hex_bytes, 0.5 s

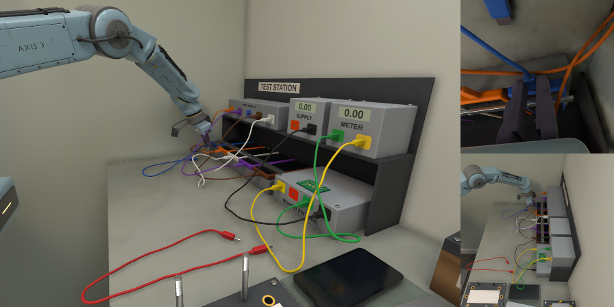R -82 216 872, 37 91 17, -44 1 90, 11. Base. Camera 275, 1 28 96, 100 -2 0

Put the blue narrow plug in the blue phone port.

7998028337F07F57EAFFF800800800
